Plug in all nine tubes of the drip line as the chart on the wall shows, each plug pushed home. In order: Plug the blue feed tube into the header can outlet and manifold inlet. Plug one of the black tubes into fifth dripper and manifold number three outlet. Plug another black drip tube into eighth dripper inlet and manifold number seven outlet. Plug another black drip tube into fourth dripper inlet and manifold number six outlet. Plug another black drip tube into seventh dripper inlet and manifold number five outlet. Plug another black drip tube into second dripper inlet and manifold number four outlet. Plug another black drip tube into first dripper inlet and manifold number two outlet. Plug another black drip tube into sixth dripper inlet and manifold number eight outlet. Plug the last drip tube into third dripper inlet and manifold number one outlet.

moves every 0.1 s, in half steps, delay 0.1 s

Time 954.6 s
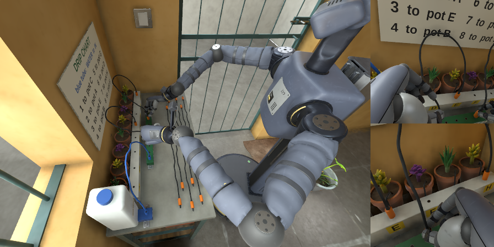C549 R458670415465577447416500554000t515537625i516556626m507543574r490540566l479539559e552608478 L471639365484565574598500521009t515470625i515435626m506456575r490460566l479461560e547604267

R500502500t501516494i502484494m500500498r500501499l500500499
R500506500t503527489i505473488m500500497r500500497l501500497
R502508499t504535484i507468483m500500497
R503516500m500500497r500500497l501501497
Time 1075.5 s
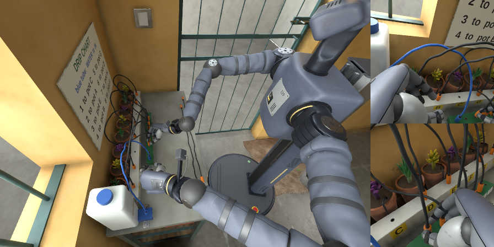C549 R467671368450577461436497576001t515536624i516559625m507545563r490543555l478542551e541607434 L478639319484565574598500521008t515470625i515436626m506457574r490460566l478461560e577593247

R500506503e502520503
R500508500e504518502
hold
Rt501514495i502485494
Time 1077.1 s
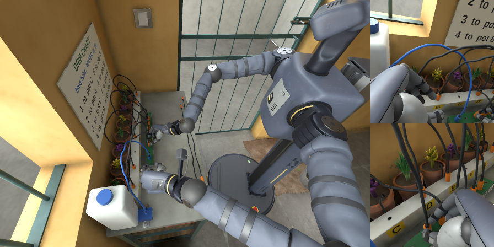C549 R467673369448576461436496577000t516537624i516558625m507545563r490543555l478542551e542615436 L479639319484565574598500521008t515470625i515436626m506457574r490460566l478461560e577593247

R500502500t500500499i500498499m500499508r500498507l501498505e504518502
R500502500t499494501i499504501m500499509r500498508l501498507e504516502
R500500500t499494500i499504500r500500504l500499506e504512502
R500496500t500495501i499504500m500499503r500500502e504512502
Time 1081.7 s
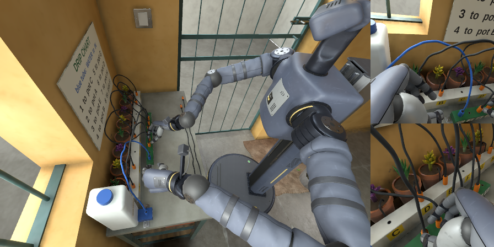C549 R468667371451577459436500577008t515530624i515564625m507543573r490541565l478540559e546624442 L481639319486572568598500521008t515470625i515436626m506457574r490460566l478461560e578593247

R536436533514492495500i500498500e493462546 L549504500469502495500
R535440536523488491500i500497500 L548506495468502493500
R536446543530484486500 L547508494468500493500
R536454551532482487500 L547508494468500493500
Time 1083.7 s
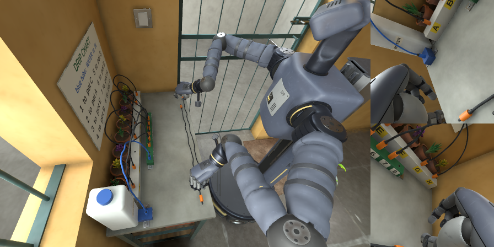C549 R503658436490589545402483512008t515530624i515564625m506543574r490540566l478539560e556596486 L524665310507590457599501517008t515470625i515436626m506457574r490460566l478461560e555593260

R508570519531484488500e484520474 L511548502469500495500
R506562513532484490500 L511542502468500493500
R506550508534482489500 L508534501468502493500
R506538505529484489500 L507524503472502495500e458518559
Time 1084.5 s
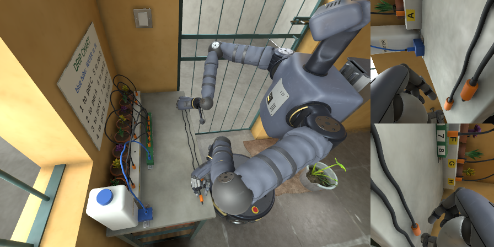C549 R506678443488564576401500485008t515530624i515564625m506543574r490540566l478539560e551603477 L528678310512564424599500516008t515470625i515436626m506457574r490460566l478461560e534601285

hold
hold
hold
hold
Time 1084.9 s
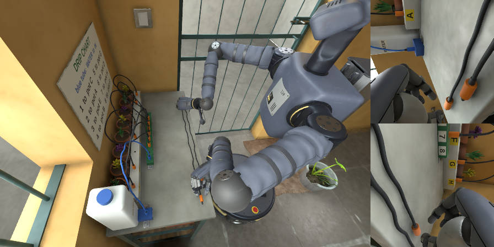C549 R506678443488564576401500485008t515530624i515564625m506543574r490540566l478539560e551603476 L528678309513564424599500516008t515470625i515436626m506457574r490460566l478461560e534601285

hold
hold
R501512509500494500500 L498504501
R500524517500490500500 L500508503
R499524513 L501508502498500501500
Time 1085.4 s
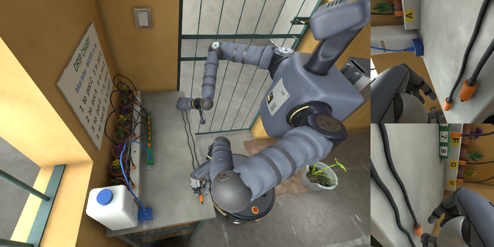C549 R506679444487564576401500483008t515530624i515564625m506543574r490540566l478539560e551603477 L528679309513564424599499516008t515470625i515436626m506457574r490460566l478461560e534601285

R496516505 L500508500
R493508497 L500510500
R493504497 L500512500
R496506498 L500516500
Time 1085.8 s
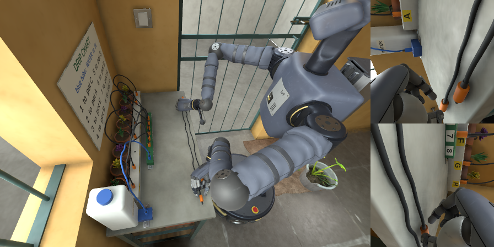C549 R505683445485564576402500481008t515530624i515564625m506543574r490540566l478539560e552605478 L528681310512564424599500516008t515470625i515436626m506457574r490460566l478461560e533603286

R500510500 L500518500
R500508500 L500516500
R500504500 L500510500
R500502500 L500504500
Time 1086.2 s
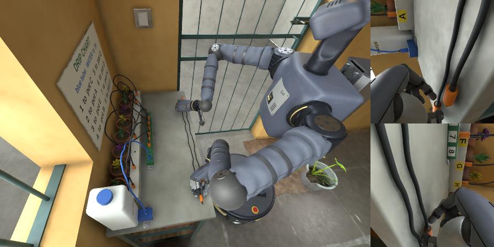C549 R505685445485564576402500481008t515530624i515564625m506543574r490540566l478539560e552606477 L528684310512563424599500516008t515470625i515436626m506457574r490460566l478461560e533605287

L500502500
hold
Li500501500
Rt501503500i501496500 Lt501495500i501506500
Rt501504500i501495500 Lt501494500
Ri501495500 Lt501494500i501508500
Rt500504500i501493499 Lt500494499i501509499
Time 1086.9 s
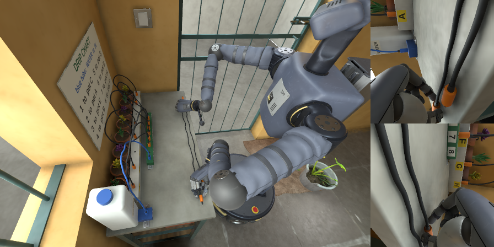C549 R505685445485564576402500481007t515531624i515563626m506543574r490540566l478539560e552606477 L528685310512564424599500516006t515468625i515437626m506457574r490460566l478461560e533605287

Rt500504500i501493499 Lt501494498i502509497
Rt500502500 Lt502483494i504519492m500500498r500499498l500499498
Rt501510497i502487496m500500499r500500499l501500499 Lt504473488i506529486m500500497r500500497l501500497
Rt502521492i504477490m500500497r500500497l501500497 L503502500502502499500t504471487i506533484m500500497r500500497l501499497
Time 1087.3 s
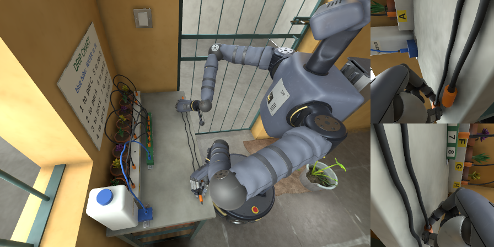C549 R504685445485564576402499481002t515534625i515560626m506543574r490540566l478539560e552606477 L527684310512563424599501516001t515464624i516440626m506457574r490460565l478461559e533605287

Rt504529487i506470485 Li506532484m500500497r500500497l501499497
Rm501500497r500500497l501500497 Lm500500497r500500497
Rt504528487i506470485m501500497r500500497 L500502500m500500497r500500497l500500498
Rm500500497r500500497l501500498 Lt504472487m500500497r500500497l500500498
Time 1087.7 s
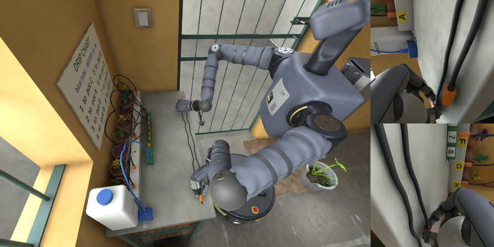C549 R504685445485564576402499481000t515536624i516558626m506543571r490540563l479539557e552606477 L528685310511564424599500515000t515463624i516441626m507456570r490460561l479460555e533605287

Rm500500497r500500497l500500498
R501502502499500498500e497490500 L500500500m500500497r500499498l500499498
R501492502490500497500m500500497r500501497l500500498e504482512 L500488500510498500500
R501478502482502495500 L500474500520498503500m500500497r500499498l500499498
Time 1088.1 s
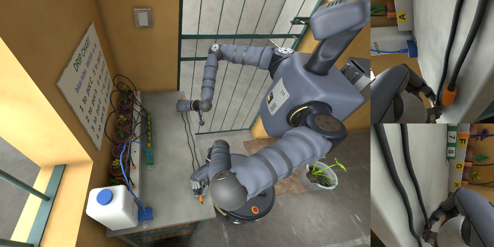C549 R504685445485564575402499481000t515537624i516558626m507544567r490540559l479539554e551605477 L528685310512564424599500515000t515463624i516441626m507456566r490459558l479459553e533605287

R501466504475504496500t503525489i505473487m500500497l500501498 L500464500528496505500t503479491i505525489e528460446
R500462507469506495500t503517494i504480493r499501498 L502460499533494506500t502487495i503517494m500499498r499499498e538456439
R497464507466506497500t502512496i502485495m500501498l500501499 L500460500535494507500i503516494
R495468506465506495500r500501499l500501499 L497464502535496507500r499498499
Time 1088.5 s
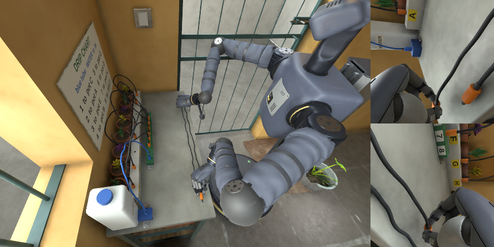C549 R505679445489577563401500483000t515536624i518559626m507544564r490541557l479540552e556600485 L528678310511578438598500518000t515464624i516441626m507456563r490458556l478458551e539598276

R487472506467506494500m500501499r500502499 L490470503536496506500
R481476508468508496500t503513495l500501500 L482474503536494506500
R480476509466508497500 L480474502535494507500e567502443
R480474509466508500500 L481472504535494507500
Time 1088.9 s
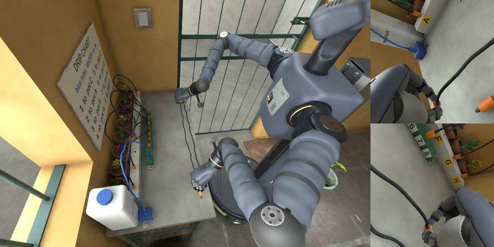C549 R503674446494589545401500488001t515535624i516559626m507545563r490543556l478541551e564596495 L526672311509591459598500521001t515464624i516441626m507455563r490457555l478458551e552593262

R483474510465510503500 L485470506536496509500
R487474509466512504500 L487468509536496509500
R487472509466512504500e534494527 L486468512536498506500
R486470508466512504500e532494524 L486468515537500503500
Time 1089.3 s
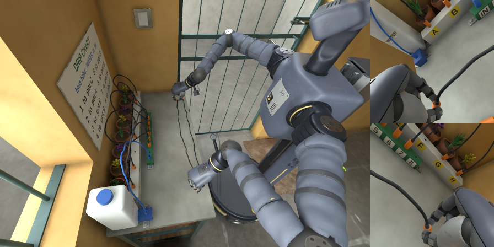C549 R499668447496598517400496497001t516535624i516558626m507545562r490543556l478542551e571596501 L521666314504599488597499525001t515464624i516441626m507455563r489457555l478458551e567593252

R485468503466512504500e529498521 L485466518537500503500
R487468499467510501500e524498517 L489464522537502503500
R484466494467508501500e515494511 L488460528537504503500
R481462491468508500500 L484458533536506502500
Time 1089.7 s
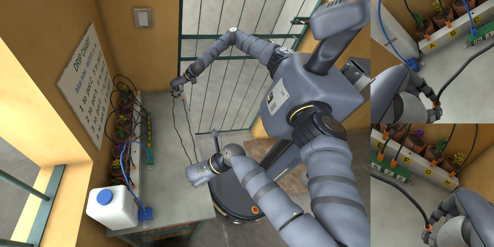C549 R495661447494600492400494506001t516535624i516558626m507545562r490543556l478542551e578595506 L518658319501599516597495524001t515464624i516441626m507455563r489457555l478458551e579593247

R486458483469508498500 L484454540536508502500
R488458476468508496500 L487454548536508502500
R485458469468508496500 L484454553536508502500
R481460462468510496500 L479456557536510502500
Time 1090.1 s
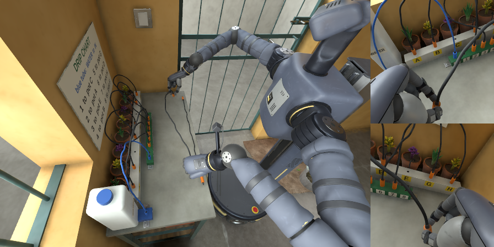C549 R492652442494595469401498513001t516535624i516559626m507545562r490543556l478542551e579593507 L515648329502591541598491517001t515464624i516441626m507455563r489457555l478458551e583593246

R471468462469510495500 L470464555536510502500
R461476462471510494500t501513496 L462474554536508502500t502485495i502517494
R450480460477512495500 L452478556530508501500t503482493i503520492
R438484458483516497500e448498461 L444480559523508501500t503479492i504523491e435482529
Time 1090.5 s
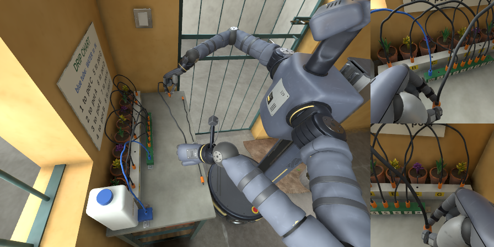C549 R486644433494585448402506520001t516535624i516559626m507545562r490543556l478542551e575594504 L509639342504577564599489507001t515464624i516441626m507455563r489457555l478458551e577592247

R421488461492520499500e440496449 L434488556514510500500t503480493i504521492
R408496467498522501500e435500439 L427492549506510498500t503479492i504523490
R406514474502522506500t501515495i503484494e439508435 L427498539503508493500t503476490i503526488
R408534481503522510500t501518494i504481492 L431500527501506492500t504473488i504528486
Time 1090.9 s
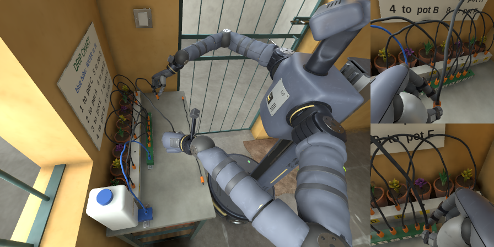C549 R469641424488581442406510533001t516535624i516558626m507545562r490543556l478542551e562594493 L495636355510569572599487498001t515464624i518441626m507455563r489457555l478458551e561588255

R418552487499516513500t501521492i504478490 L438500517503504493500t504470487i506530485
R425566491499508513500t502524491i503475489 L448498510502502496500t503477491i504523490
R437570493501504512500t504527489i502473487 L458500503t502486495i502515494m500500499
R450564491500502510500t507529487i503471485 L466500500
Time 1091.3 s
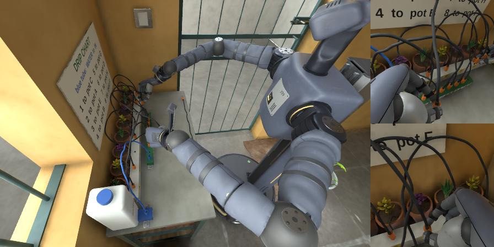C549 R450652421476579444410503543001t513535624i519557626m507545562r490543556l478542551e552601479 L482636360517567572598482494000t515464624i517442626m507455563r489457555l478458551e551587264

R465546493 L476500497i501515494
R478528496 L486498498
R488512501t507526489i505474488
Rt505518494i503482493l500500499
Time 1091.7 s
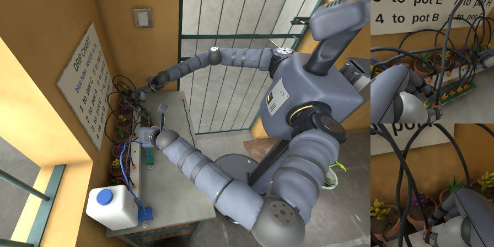C549 R441662419472578444410500544001t514536624i516557626m507545562r490543556l478542551e548609470 L476636359517567572598482494001t516464624i516441626m507455562r489457555l478458551e548588266

Rt504514495i502487495 L500500500
L500500500
hold
Rt501513496i503485495l501500501
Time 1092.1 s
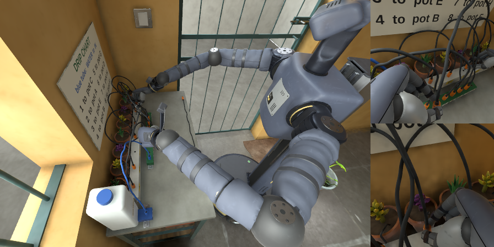C549 R441663419472578444410499544001t517536624i516559626m507545562r490543555l478542550e548609469 L476636359516567572598482494001t516464624i516441626m507455562r489457555l478458551e548588266

hold
hold
hold
hold
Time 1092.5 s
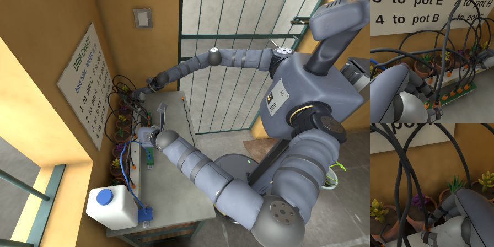C549 R441663419472578444410499544001t517535624i517558626m507545562r490543556l478542551e548609469 L476636359516567572598482494001t516464624i516441626m507455562r489457555l478458551e548588266

hold
hold
hold
hold
R505506497505500507500e500500503
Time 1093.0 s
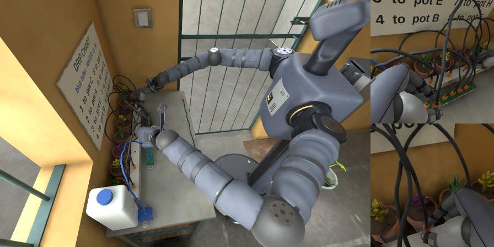C549 R441663419472578444410499544001t517535624i517558626m507545562r490543556l478542551e548609469 L476636359516567572598482494001t516464624i516441626m507455562r489457555l478458551e548588266

R505512494508500511500e503504505
R503512498504500509500
R500508503
R496504505501500502500
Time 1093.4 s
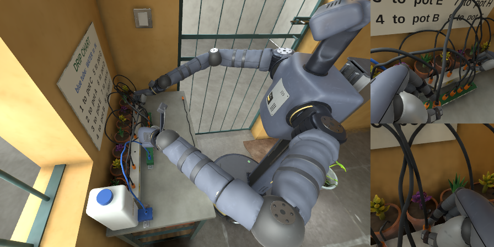C549 R441664419468579447410493544001t517535624i517558626m507545562r490543556l478542551e548610470 L476636359516567572598482494001t516464624i516441626m507455562r489457555l478458551e548588266

R498504504
R500506503
R500508500
hold
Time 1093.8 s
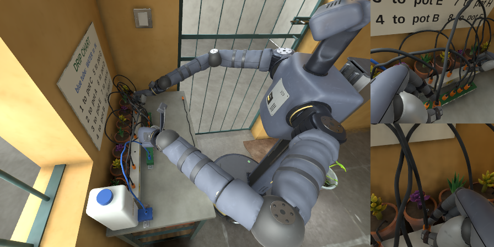C549 R441666420467578447410492544001t517535624i517558626m507545562r490543556l478542551e548611469 L476636359516567572598482494001t516464624i516441626m507455562r489457555l478458551e548588266

hold
Rt500517494i502483493
Rt500520492i502480491
R501504502t501526489i504474488
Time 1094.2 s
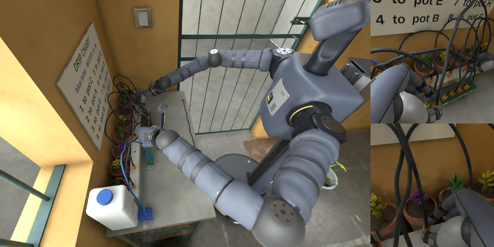C549 R441666419467578447410492544001t517535624i517558626m507545562r490543556l478542551e548611469 L476636359516567572598482494001t516464624i516441626m507455562r489457555l478458551e548588266

R501510502t503531485i506469484
R501514502t503534483i507466481 Lt501486496m500500501
R501518502
R501520502
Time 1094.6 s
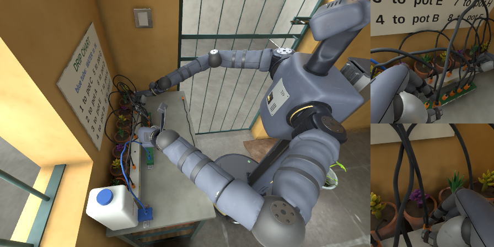C549 R441667420467578447410491544000t517536624i516558626m507545562r490543556l478542551e549612469 L476636359516567572598482494001t516465624i516441626m507455562r489457555l478458551e548588266

R500518500
hold
hold
hold
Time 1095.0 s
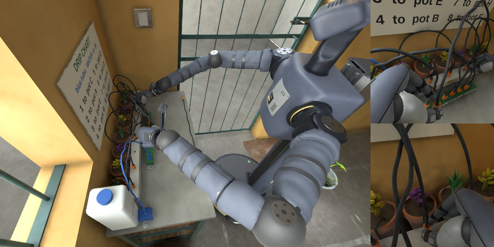C549 R441667420466578447410491544000t517537624i516558626m507545562r490543556l478542551e549613469 L476636359516567572598482494001t516465625i516441626m507455563r489457555l478458551e548588266

hold
hold
hold
hold
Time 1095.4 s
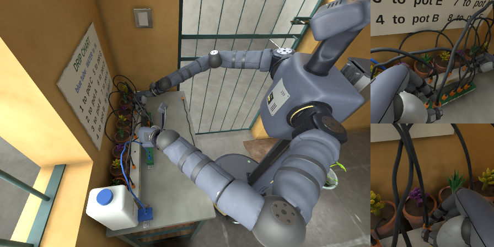C549 R441667420466578447410491544000t517537624i516558626m507545562r490543556l478542551e549613469 L476636359516567572598482494001t516465625i516441626m507455563r489457555l478458551e548588266

hold
R500510500t501530486i506468483
R500504500t500514495i502485494
R500502500t500499500i500501500
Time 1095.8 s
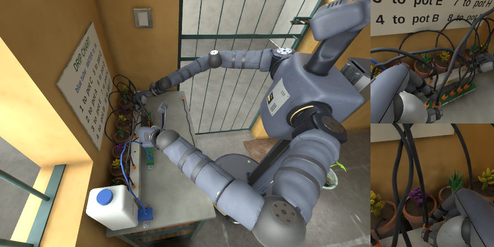C549 R441667420466578447410491544000t517537624i516558626m507545562r490543556l478542551e549612469 L476636359516567572598482494001t516465625i516441626m507455563r489457555l478458551e548588266

Rt500498500i500502500
R500500500t500497500i500502500
R500496500499500498500t500497500i500503500
R497486500493500493500
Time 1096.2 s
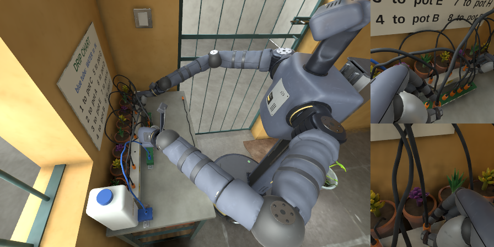C549 R441668420467579447410492544004t517534624i516561626m507545562r490543556l478542551e549612469 L476636359516567572598482494001t516465625i516441626m507455563r489457555l478458551e548588266

R494482499489500488500m500500501r500500501
R496486498491500491500t499499500m500500502r500499502l500499501
Rm500499507r500498506l501498505
Rm500499505r500499504l500499504 Lt500485495
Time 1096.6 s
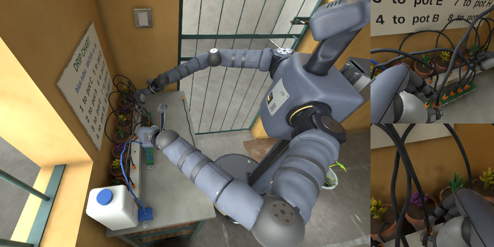C549 R440665419472577443410500544007t517532624i516563626m507545563r490543557l478541551e548610468 L476636359516567572598482494001t516465625i516441626m507455563r489457555l478458551e548588266

Rt499500500m500499507r500499506l500499503
Rt499503501i500494500m499500506r500499506l500499505
Ri500493500
R503500500t499504500i500493499
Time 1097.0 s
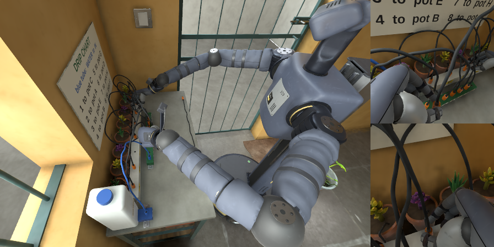C549 R440665419472577443410500544006t516532624i516562626m506543572r490541564l478539557e548610468 L476636359516567572598482494001t515465624i516441626m507455563r489457555l478458551e548588266

Rt500506499i501493499m500500501
R501500502t500506500i500497500
Rt500503500i500499500
Rt501512496i502487495m500500499r500500498l501500499
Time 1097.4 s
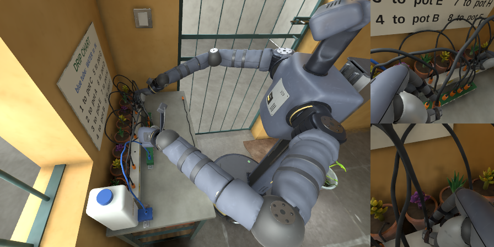C549 R441665419472577443410500544000t515536625i516556626m506544574r490541566l478539560e548610469 L476636359516567572598482494001t515465624i516441626m507455563r489457555l478458551e548588266

R499504498t503523490i505475489m500500497r500500497l501500497
R499508498t504531485i507468483r500500497e495496493
R500514500m500500497r500500497l501500497
R501522502i506469484m500500497r500500497
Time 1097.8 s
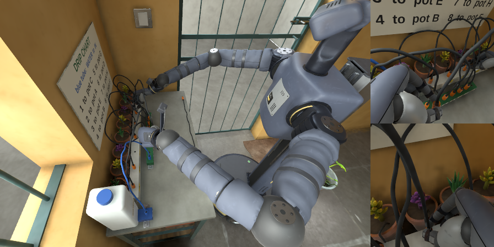C549 R440665419472577443410500544000t516538624i516554626m506544572r490541564l479539557e548609468 L476636359516567572598482494001t514465624i516441626m507455563r489457555l478458551e548588266

R501532502m500500497r500500497l501501498
R502540503m500500497r500500497l500500498
R502546503
R502548503m500500497r500501497l500500498
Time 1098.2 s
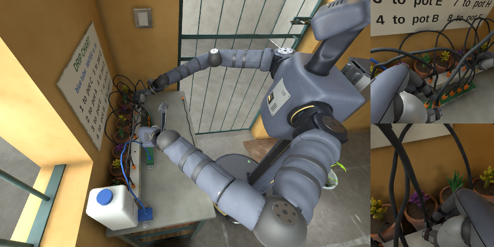C549 R441666420471576442410499544000t517538624i517554626m506544568r490540560l479539554e548610468 L476636359516567572598482494001t514465624i516441626m507455563r489457555l478458551e548588266

hold
R502542503m500500497l500501498 Lt502485495
R501526502r499501498
R501508502
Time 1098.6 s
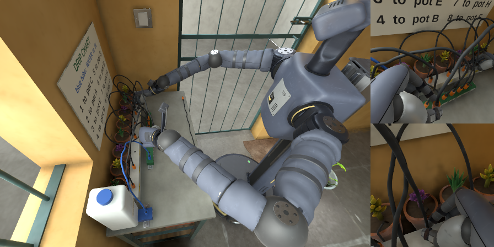C549 R440667419470575442410498544000t518538624i517554626m506544565r490541558l479540552e548611467 L477635359516567572598482494001t514465624i516441626m507455563r489457555l478458551e548588266

R500500500m500501499l500501499
R503494500
R503492500
hold
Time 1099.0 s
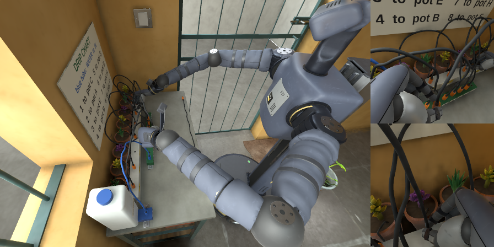C549 R441666419472577443410500544000t516539624i517554626m506545563r490542556l478541551e548610468 L476636359516567572598482494001t515465624i516441626m507455563r489457555l478458551e548588266

hold
hold
hold
hold
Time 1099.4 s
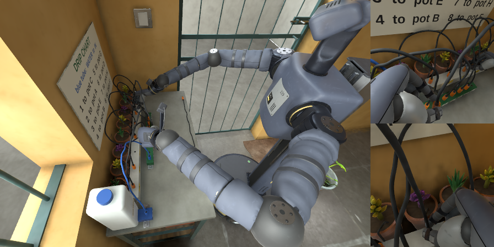C549 R441666419472577443410500544000t516539624i517554626m506545563r490542556l478541551e548610468 L475636359516567572598482494001t515465624i516441626m507455563r489457555l478458551e548588266

hold
hold
hold
R501500502r500501500l500501500
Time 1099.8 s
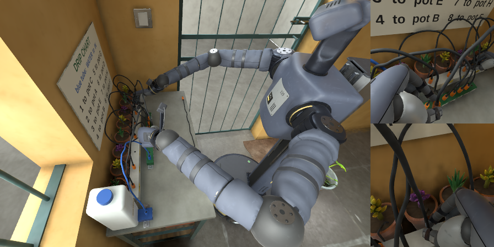C549 R440666419472577443410500544000t516539624i517554626m506545563r490542556l478541551e548610468 L475636359516567572598482494001t515465624i516441626m507455563r489457555l478458551e548588266

R501504502t503525489i505474487m500500501r500501501l500500501
Rt501510496i502490495m500501504r500499504l501498502
R501500502t499496500i499505499m500499509r500498508l501498505 L500500503
R506484508t500492500i499509499m500499505r500499505l501499507 L498502518499492498500
